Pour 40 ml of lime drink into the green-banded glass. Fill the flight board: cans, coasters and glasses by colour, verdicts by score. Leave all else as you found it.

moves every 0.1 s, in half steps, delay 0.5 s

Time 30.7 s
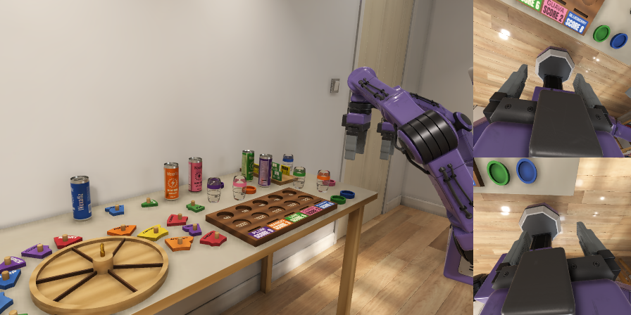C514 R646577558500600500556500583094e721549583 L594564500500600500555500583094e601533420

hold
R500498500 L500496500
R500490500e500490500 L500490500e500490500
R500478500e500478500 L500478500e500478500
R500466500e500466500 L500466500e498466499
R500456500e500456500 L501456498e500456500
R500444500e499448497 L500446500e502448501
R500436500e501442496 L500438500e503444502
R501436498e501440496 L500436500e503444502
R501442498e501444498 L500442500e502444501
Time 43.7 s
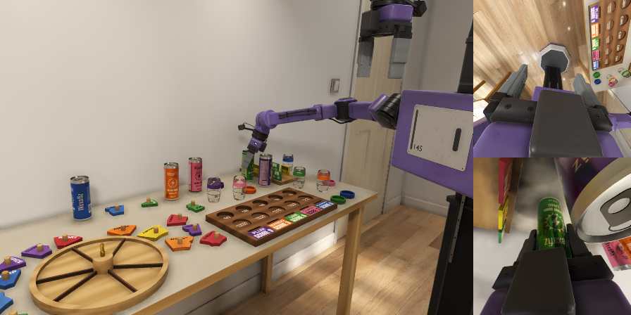C514 R514603603463593507483500402057e617538603 L575504428500600500475500597094e639474380

R500470500
R498440499
R501410498
R504384498500504500500
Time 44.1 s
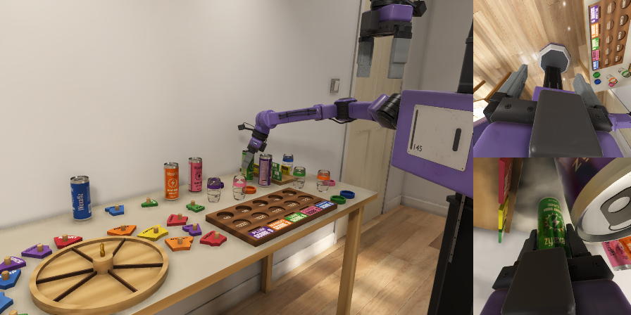C514 R514603603463593506483500402056e617538603 L575504428500600500475500597094e639474380

R508368496498510499500
R516372491498520496500
R527388485496534495500
R538416480494546491500
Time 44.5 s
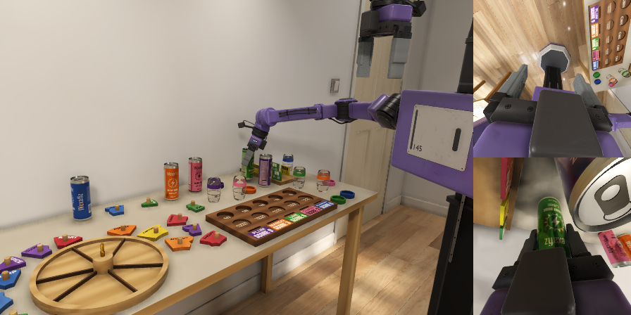C514 R514599603463593506483500402055e617539603 L575504428500600500475500597094e639474380

R543442476494556491500
R543464476492554490500
R537480477494548491500
R528490483494536494500
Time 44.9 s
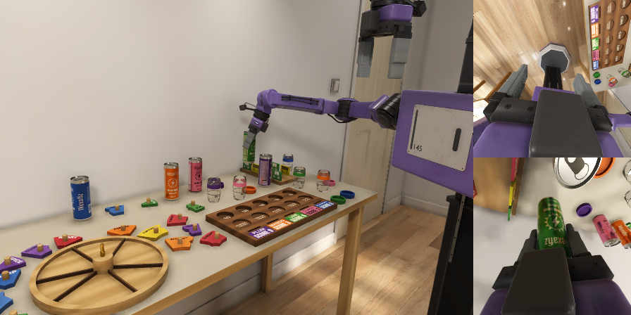C514 R515579602464593507478499403055e618538603 L575504428500600500475500597094e639474380

R517494490498522496500
R509498494499512497500
hold
R504500498498504499500
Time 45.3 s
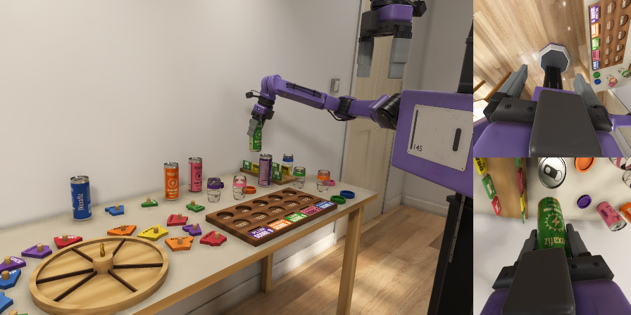C514 R521567599471595513451497413055e617537603 L575504428500600500475500597094e639474380

hold
R511498495498512499500
R519496489498524496500
R532496481494540494500
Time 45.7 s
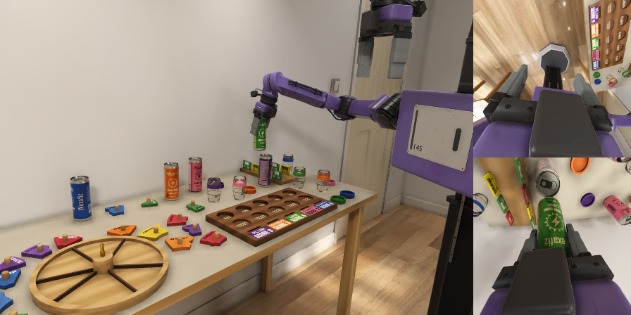C514 R525566597476596516438497422055e617536603 L575504428500600500476500597094e639474380

R541496475492552490500
R548496472491558489500
R552496470492562487500
R552496470490562486500
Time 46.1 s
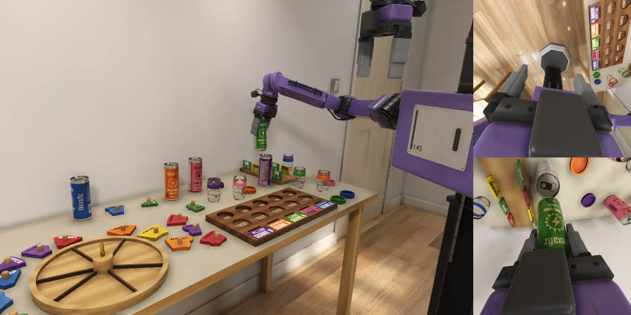C514 R526566596477596515435497424055e617536603 L575504428500600500475500597094e639474380

R550496469490562486500
R550496469490562486500
R550496466490562486500
R550496466488562485500
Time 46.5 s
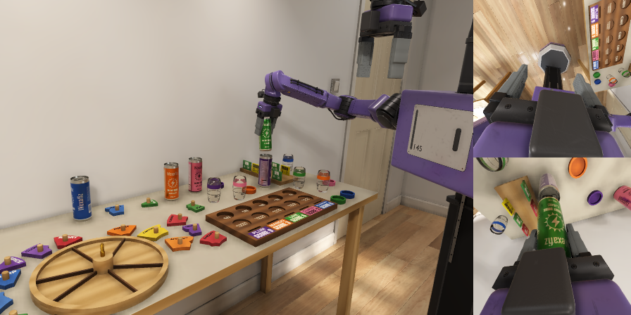C514 R532566593486598517417498444055e617536603 L575504428500600500475500597094e639474380

R550496466488562485500
R550496466487562484500
R550496466487562484500
R547496466487562484500
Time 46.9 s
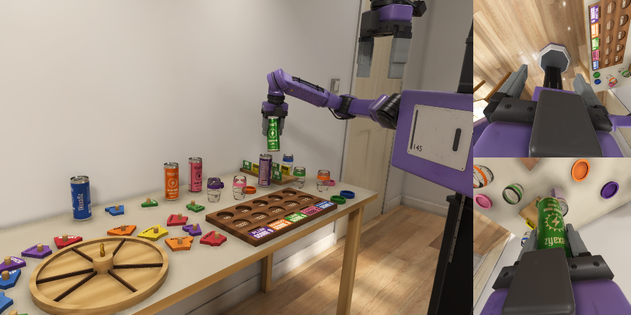C514 R540565588499599514403502477055e618536603 L575504428500600500475500597094e639474380

R547498466488562485500
R544510467491560489500
R541530468492558497500
R531562475499548509500
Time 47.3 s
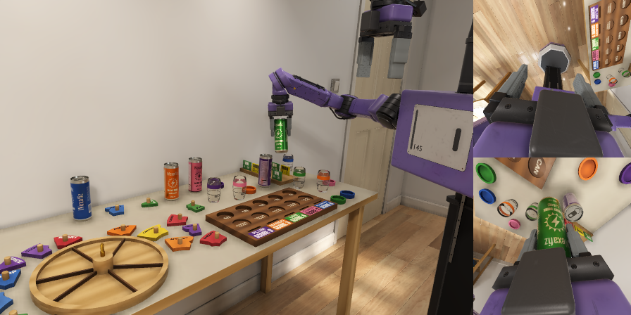C514 R548565582511599506401510512055e619535604 L575504428500600500475500597094e639474380

R516594487508532524500
R502606497508516534500e574600487
R496596499499506540500
R494572498486502542500
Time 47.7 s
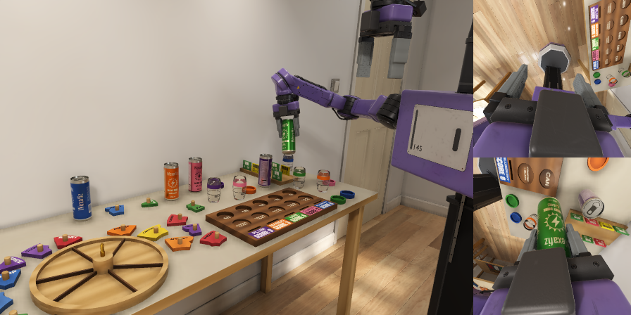C514 R556565576519598494413519545055e622536604 L575504428500600500475500597094e639474380

R495546497474500538500
R497526498471500531500
R498514499474498524500
R500508500482500517500
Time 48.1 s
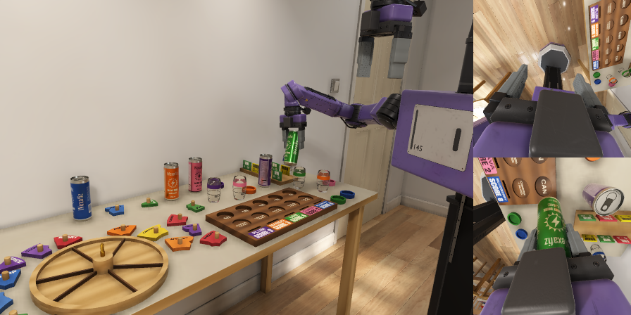C514 R560578574507599493424510564055e632547604 L575504428500600500476500597094e639474380

hold
R502500501494500506500
hold
R500500500495500504500e511506495
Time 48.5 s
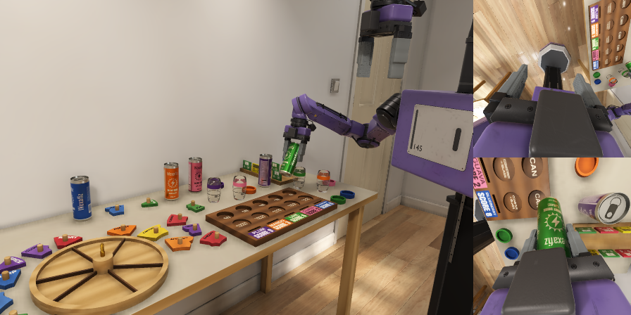C514 R559588573485597482423500564055e644566597 L575504428500600500476500597094e639474380

R501504498490500508500e517510490
R501510498483500515500e529520479
R499516497473500523500e543528469
R497518498470500526500e547524466
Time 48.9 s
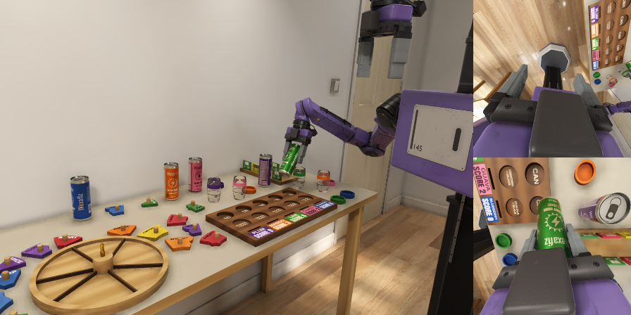C514 R559589573478594474423500564055e648572593 L575504428500600500475500597094e639474380

R497516498473500523500e542516473
R498510496482500517500e530508481
R499506497e516504491
R501502498495500504500e507500497
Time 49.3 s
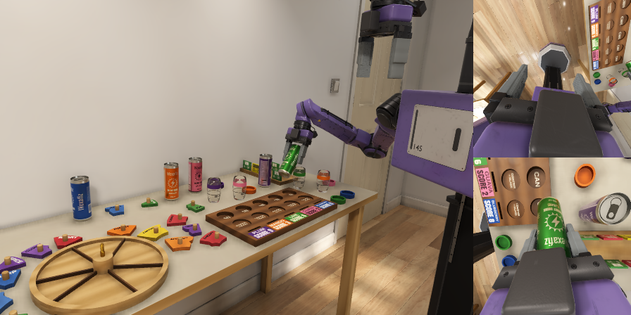C514 R559590573474591469423500564055e650574591 L575504428500600500475500597094e639474380

R500500500
hold
hold
R502516497488498511500e531476504
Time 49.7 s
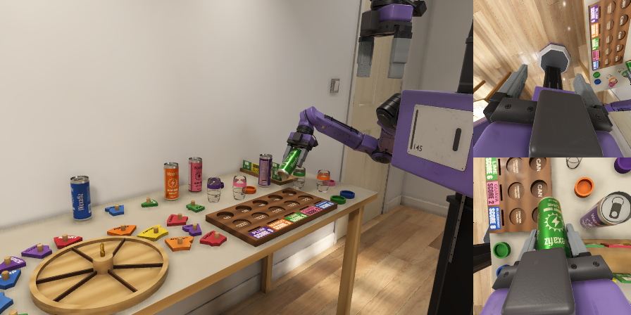C514 R559593573463581455423500564055e657577586 L575504428500600500475500597094e639474380

R505528496475498519500e558452510
R507526497468498526500e564442512
R504508501468500526500e551450510
R502490501470502526500e536460507
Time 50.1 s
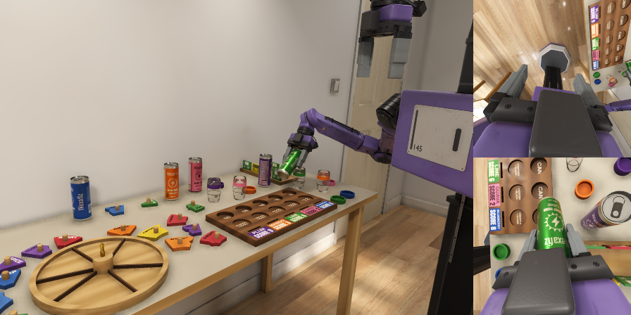C514 R559593573462580454423500564055e658578586 L575504428500600500475500597094e639474380

R499482502472502524500e527466506
R499480502472502524500e523470506
R501480503473500523500e517476504
R502486501480500515500e511484502
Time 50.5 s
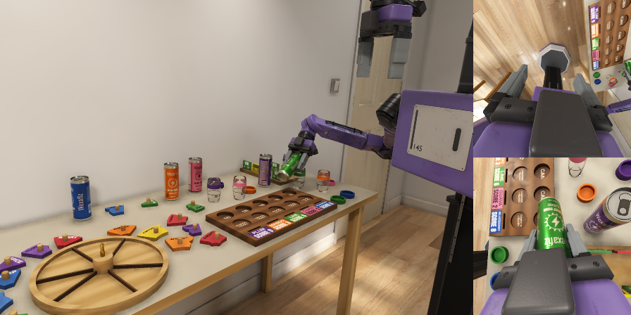C514 R559597572456571445422501563055e665572587 L575504428500600500475500597094e639474380

R502492501489500509500e504492501
Re503498499
hold
hold
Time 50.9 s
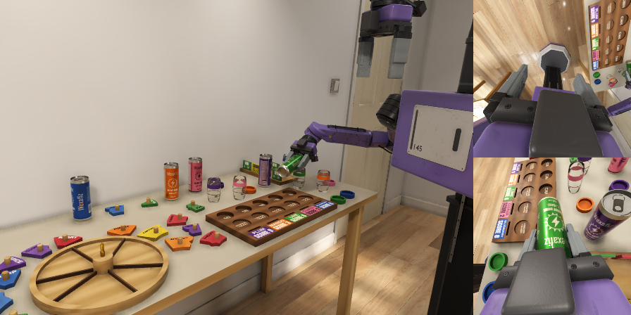C514 R559595572446553435423500563055e670566588 L575504428500600500475500597094e639474380

hold
hold
hold
hold
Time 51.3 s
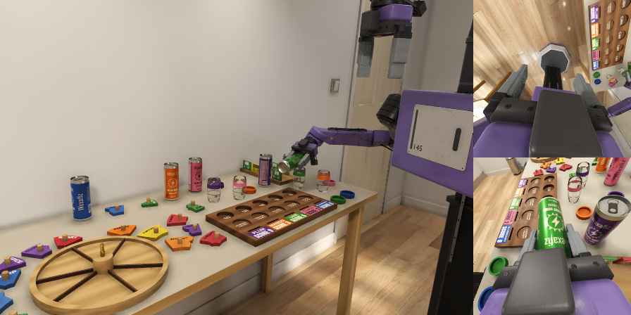C514 R559593572443543430423500563055e671564589 L575504428500600500475500597094e639474380

R500500500501500498500
R498504499509500494500e497474515
R498510499517500485500e493444532
R499516497527500477500e489412545
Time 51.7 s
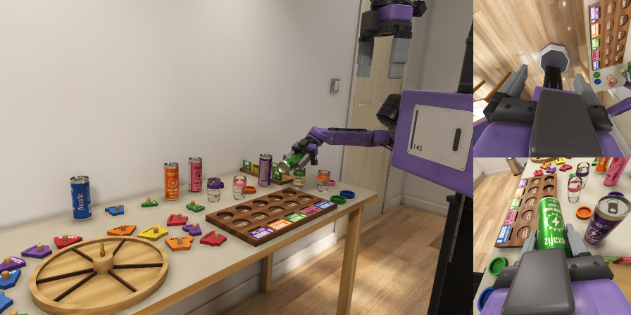C514 R559593572443543430423500563055e672564589 L575504428500600500475500597094e639474380

R501516498532500474500e480402547
R501502498532500474500e476412539
R503488499528500476500
R502482501521500483500
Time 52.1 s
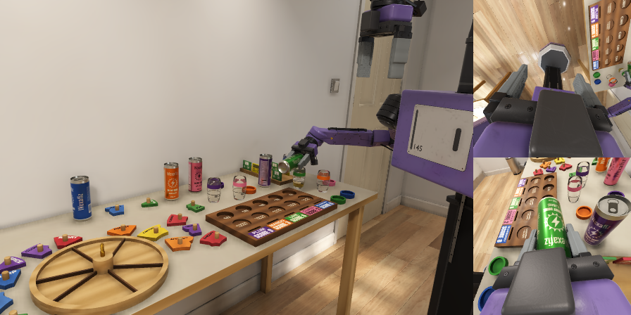C514 R559593573443545431423500564055e671563589 L575504428500600500475500597094e639474380

R502484501514500490500
R500490500506500494500
hold
hold
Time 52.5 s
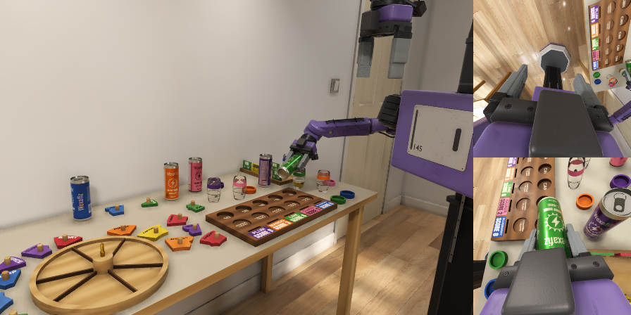C514 R559596572451563440423500564055e669548596 L575504428500600500475500597094e639474380

hold
hold
hold
hold
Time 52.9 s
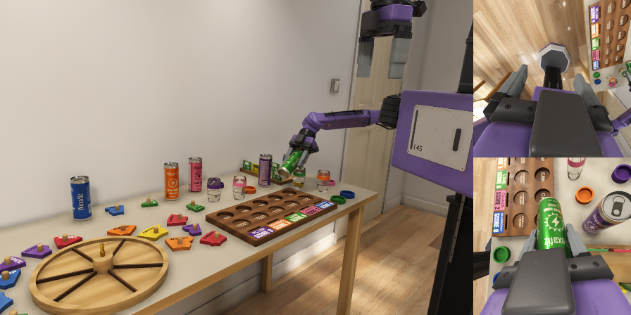C514 R559593573456573447423500564055e666542599 L575504428500600500475500597094e639474380

hold
hold
hold
hold
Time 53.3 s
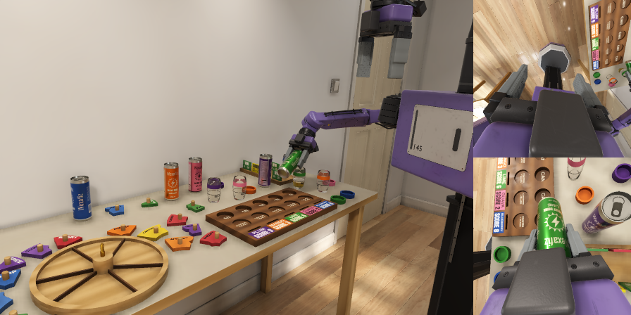C514 R559593573457573447423500564055e666541599 L575504428500600500475500597094e639474380

hold
hold
hold
hold
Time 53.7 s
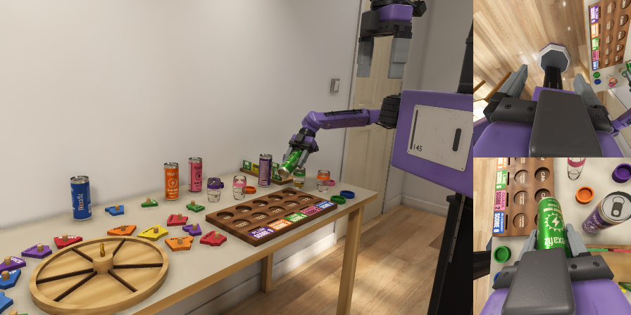C514 R559593573457573447423500564055e666541599 L575504428500600500475500597094e639474380

hold
hold
R502514501489500509500
R503524502477500520500
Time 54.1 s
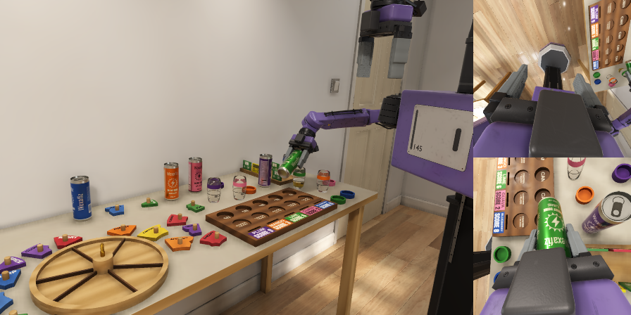C514 R559593573457573447423500564055e666541599 L575504428500600500475500597094e639474380

R502518501469500528500
R503500499469500528500e524548475
R501486498472500524500e517530482
R500482500475500522500e511510491
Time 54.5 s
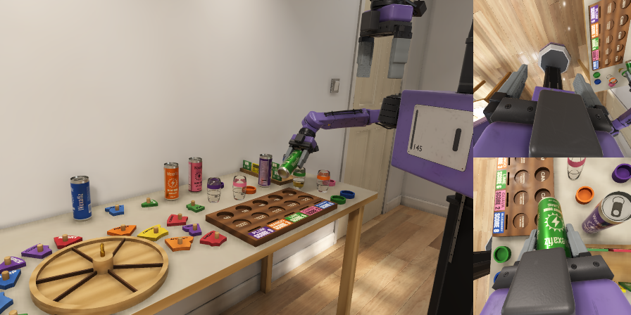C514 R559593573457573447423500564055e666541599 L575504428500600500475500597094e639474380

R500494500494500506500e497476508
R500508500513500487500e485444522
R500508500530500474500
R500500500535500470500
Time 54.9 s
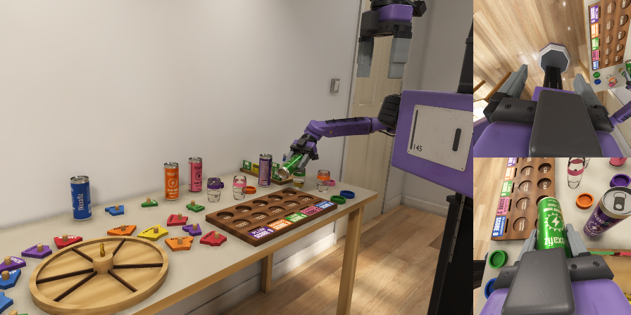C514 R560596573448559438423500563055e670549596 L575504428500600500475500597094e639474380

R500488500531500475500
R503484499523500480500
R502486501
R502492501
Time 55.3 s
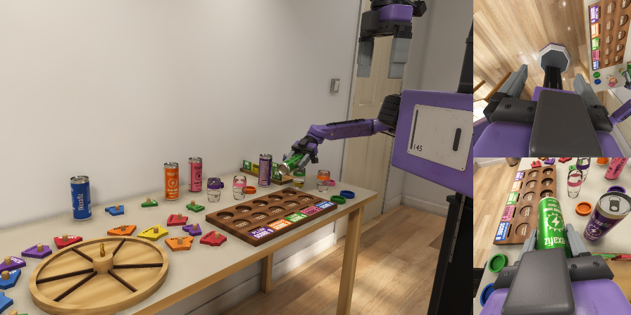C514 R560594573446552434423500564055e670547596 L575504428500600500475500597094e639474380

hold
hold
R500500500502500501500
hold
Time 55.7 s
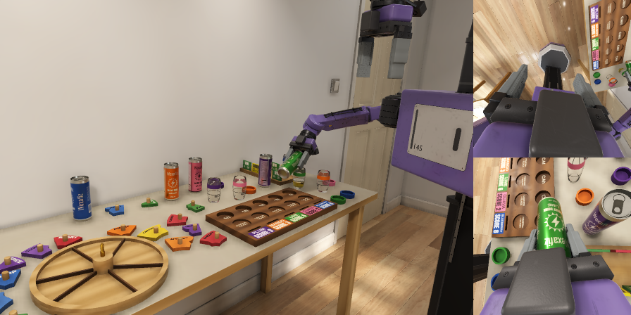C514 R560594573455571445423500564055e666535600 L575505428500600500475500597094e639474379

hold
hold
hold
hold
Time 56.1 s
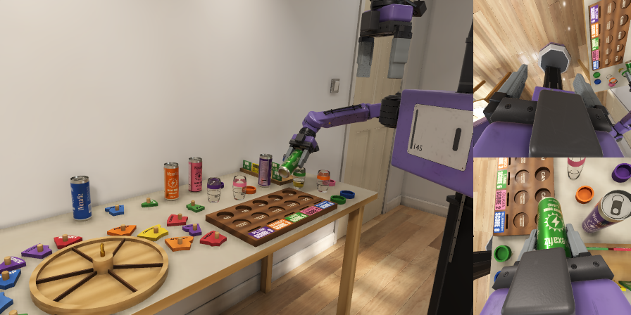C514 R560593573457573447423501564055e665534600 L575504428500600500475500597094e639474379

hold
hold
hold
hold
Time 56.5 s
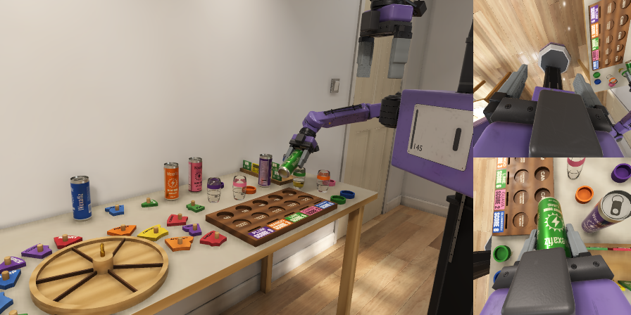C514 R560593573456573447423500564055e665534600 L575504428500600500475500597094e639474379

hold
hold
hold
hold
